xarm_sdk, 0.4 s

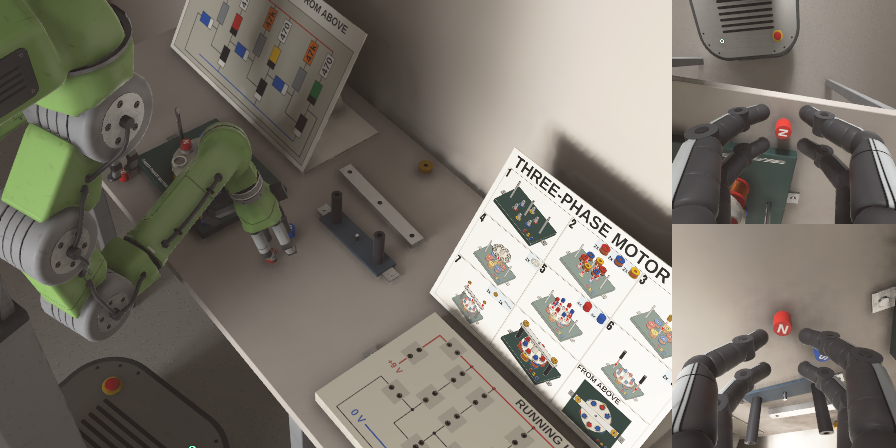R 360 -222 825, 24 -17 -96, 60 80 0, 27, tips 18 -22 147, 18 22 147, -18 22 147, -18 -22 146. L 303 144 829, -2 0 -100, 11 99 0, 26, tips 18 21 147, 18 -21 146, -18 -22 147, -18 22 146. Base. Camera -352 -910 2005, 52 41 -75, 62 -78 0
right.set_servo_cartesian([359.8, -221.8, 824.7, 179.9, 17.1, 143.4])
right.set_gripper_position(184)
right.move_thumb(18.2, -21.7, 146.6)
right.move_index(18.4, 21.6, 146.8)
right.move_middle(-18.4, 21.6, 146.5)
right.move_ring(-18.4, -21.6, 146.4)
left.set_servo_cartesian([303.0, 143.6, 829.4, -179.9, -1.3, 173.8])
left.set_gripper_position(178)
left.move_thumb(18.3, 21.2, 146.7)
left.move_index(18.4, -21.2, 146.3)
left.move_middle(-18.4, -21.8, 146.5)
left.move_ring(-18.4, 21.5, 146.3)
base.move(0.0, 0.0, 0.0)

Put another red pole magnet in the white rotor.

right.set_servo_cartesian([359.3, -222.5, 806.3, 180.0, 17.1, 143.4])
right.set_gripper_position(185)
right.move_thumb(18.2, -21.8, 146.6)
right.move_index(18.4, 21.7, 146.8)
right.move_middle(-18.4, 21.7, 146.5)
right.move_ring(-18.4, -21.7, 146.3)
left.set_servo_cartesian([303.1, 143.6, 829.4, -179.9, -1.3, 173.8])
left.move_thumb(18.3, 20.7, 146.2)
left.move_index(18.4, -21.3, 146.2)
left.move_middle(-18.4, -21.9, 146.4)
left.move_ring(-18.4, 21.6, 146.2)
base.move(0.0, -0.1, 0.0)
